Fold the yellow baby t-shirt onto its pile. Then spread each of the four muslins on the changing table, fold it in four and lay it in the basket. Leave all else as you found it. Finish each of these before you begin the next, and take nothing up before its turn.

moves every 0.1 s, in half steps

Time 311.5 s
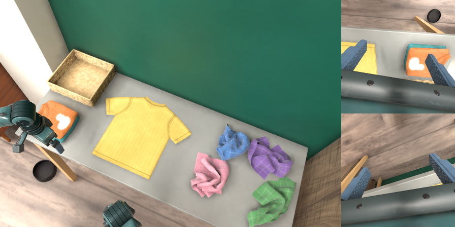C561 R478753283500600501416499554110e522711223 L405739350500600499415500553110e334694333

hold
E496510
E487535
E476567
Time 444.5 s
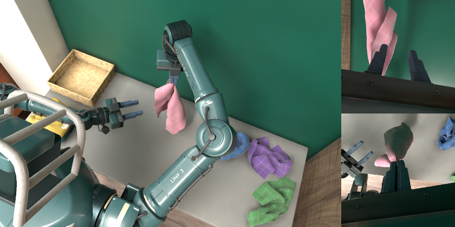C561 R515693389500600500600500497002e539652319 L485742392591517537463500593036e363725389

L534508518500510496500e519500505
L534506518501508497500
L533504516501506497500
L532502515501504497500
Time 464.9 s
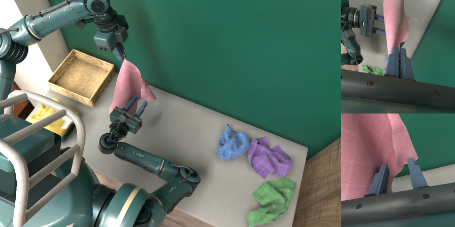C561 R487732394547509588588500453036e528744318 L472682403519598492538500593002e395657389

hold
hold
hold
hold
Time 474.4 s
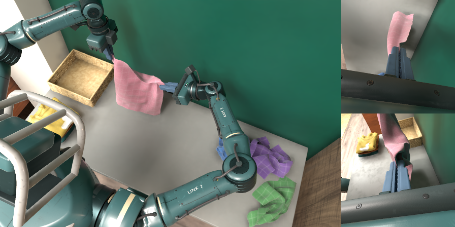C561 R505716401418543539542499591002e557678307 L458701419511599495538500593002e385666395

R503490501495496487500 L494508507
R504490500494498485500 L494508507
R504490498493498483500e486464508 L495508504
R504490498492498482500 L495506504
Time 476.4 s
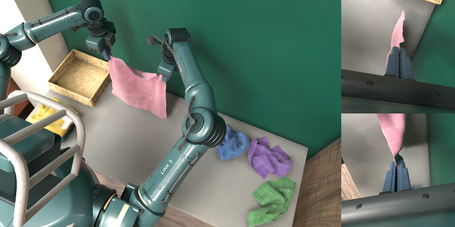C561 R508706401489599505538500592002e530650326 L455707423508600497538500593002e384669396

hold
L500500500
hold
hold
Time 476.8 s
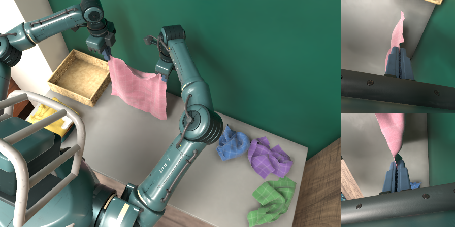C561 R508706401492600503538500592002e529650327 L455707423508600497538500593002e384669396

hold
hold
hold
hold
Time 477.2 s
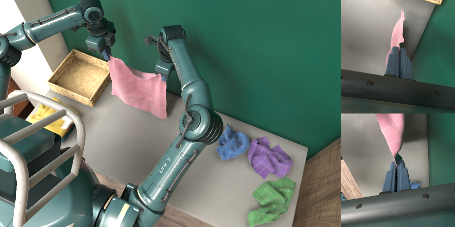C561 R508706401492600503538500592002e529650327 L455707423508600497538500593002e384669396

hold
hold
hold
hold
hold
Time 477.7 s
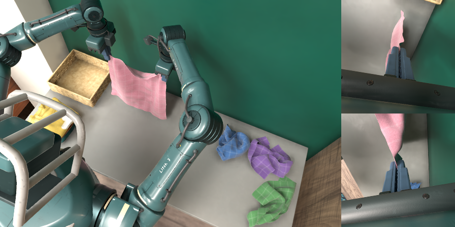C561 R508706401492600503538500592002e529650327 L455707423508600497538500593002e384669396

hold
R526510530514500492500 L504510540514500496500
R550518557526500485500 L507520577528500495500e497502499
R549522555524500485500 L503526575528500495500
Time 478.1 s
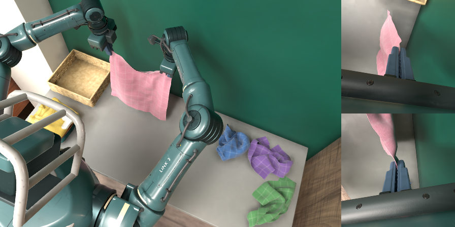C561 R515709409499599514538487592002e529651327 L456710433510599509537488592002e384670396

R535520537519500488500 L502524551524500494500
R517520515514500492500e516512496 L499522522516498496500
R500520496507500497500e521512489 L496520500507498497500
R493520483504500498500 L494520485504500498500
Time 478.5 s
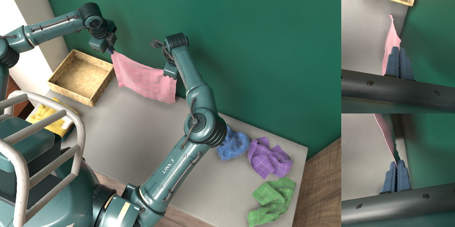C561 R518713411504597523537478590002e532654327 L455715437513597519536478591002e381672396

R491520478 L491522478504500498500
R488524472502500499500 L488524472
R487526471504500500500 L487526471502500499500
R487528469 L488530471502500499500
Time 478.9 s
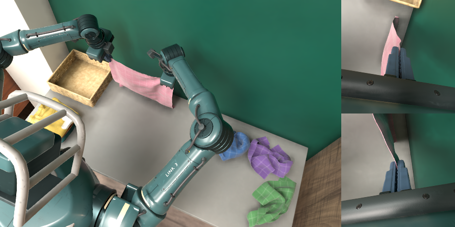C561 R515719405504597525537475589002e536653322 L453720431514597521536476590002e375674397

R486532467502500499500e521504482 L487534469504500498500e469506498
R484538463504500498500e525512483 L485538465
R483542459504500498500e523510482 L483540459504500498500
R483546455504500498500e521510482 L481546456504500498500
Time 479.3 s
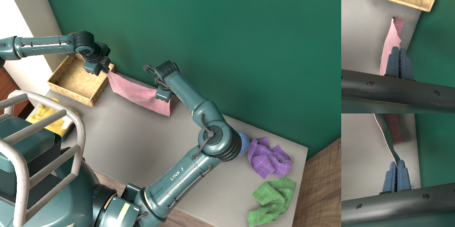C561 R512727397506596527537473589002e541654318 L449729423515596524536472589002e369676396

R480546454504500498500e525518483 L480548454504500498500
R480550452504500498500e522518484 L480550452504500498500
R479550450504500498500e521520487 L480550452504500498500
R479550450504500498500e524528490 L479552450504500498500
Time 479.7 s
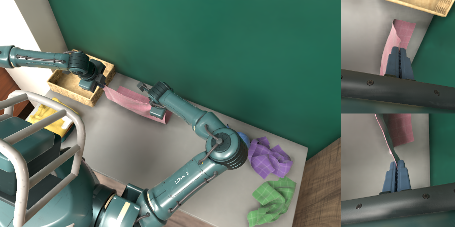C561 R507738386507595530537469588002e545658315 L445740412516595527535469588002e362680396

R479552450504500498500e519526494 L479552450504500498500
R481552450504500498500e521534493 L480550454504500498500
R480548452506500498500e520536496 L480550454504500498500
R480548454506500498500 L480548454506500498500
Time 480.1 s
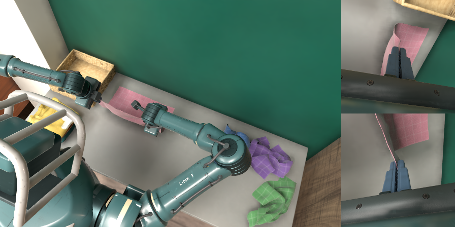C561 R503749376509594534536465586002e550665314 L441751402517594530535466587002e359684395

R480548452506500498500e514536503 L480550452507500497500
R479550450507500497500e515550505 L480552452507500497500
R481552450509500496500 L482550451507500497500
R480552452510500498500 L480552452509500496500
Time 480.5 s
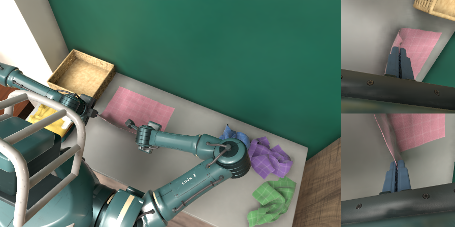C561 R499761365511591539536459584002e552674315 L436762391519591535534460585002e357691395

R480550452510500498500e507558510 L480550452509500496500
R480546454507500497500e508568508 L480548454507500497500
R482544458506500498500 L482546458506500498500
R484540463506500498500 L484542463506500498500
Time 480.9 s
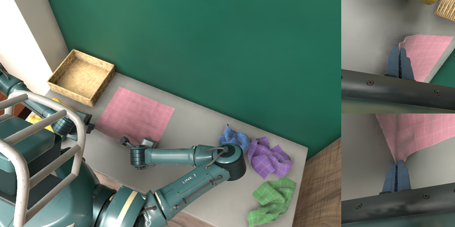C561 R495771356513589544535454582002e553687317 L432772381522589540533454583002e358700395

R485536465 L488536466
R487532469e499548503 L489532470e507520501
R489528474e503552492 L489528474e507524497
R491524480 L491526480e503526497
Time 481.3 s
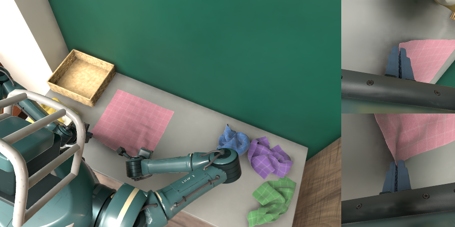C561 R492778349513588545535454581002e553697318 L430779375522588541533454582002e360706395

R492520482 L492522482e501524497
R495512489 L495510489e504510498
L498504496e500504500
hold
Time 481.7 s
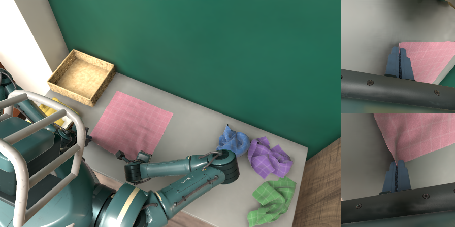C561 R491780348513588545535453581002e553701318 L429781373522588541533453582002e361709394

hold
R500498500500500500510 L500498500500500500510
R500500500500500500507 L500500500502500499507
R500500500 L499500498
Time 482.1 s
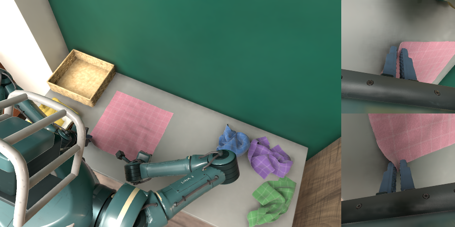C561 R491780348513588545535453581008e553701318 L429781373522588542533453582007e361710394

L499500498500500500500
R499500498500500500506 L500500500500500500506
R498500496 L500500500
R498498494500500500508 L498498494498500501505
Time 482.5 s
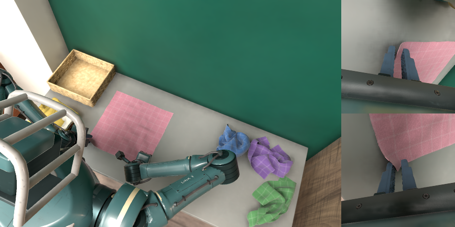C561 R491780347513588545535453581017e553701318 L429781373522588542533453582017e361710394

R496496491498500501500 L495496489496500502500
R494494485493500503500 L494494485493500503500
R492490482487500505500 L492492482489500505500
R491488480485500506503 L491488480485500506503
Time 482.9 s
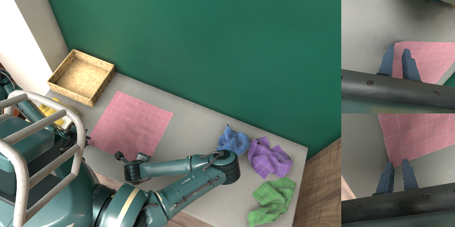C561 R490778344511591539536460584020e553700317 L427779369520591536534459585020e360709394

R493488483483500507500 L492484482482500508500
R495482489483500505500 L495480489482500508500e497470503
R502470499484500504500 L499470498486500508500e499462507
R506458508484500503500 L504460509489500509500e501454508
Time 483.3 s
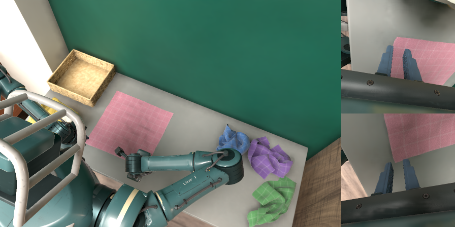C561 R489773342507596528537472588020e554694316 L427774368514596524536472589020e359703395

R509444520485500500500 L509446520489500511500e504452505
R512440528486500497503 L510440528490500513503e506448504
R508462518490500498500 L506460519
R502488506 L502486506
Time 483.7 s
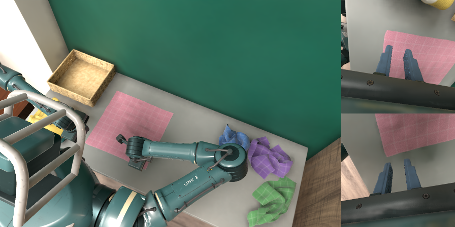C561 R491763346508598519537479591023e554684315 L428764372508598519537479590023e360693396

hold
hold
R500500500
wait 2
R517498541496500502500 L516498539496500502500
R535496578493500503500 L533496577491500504500
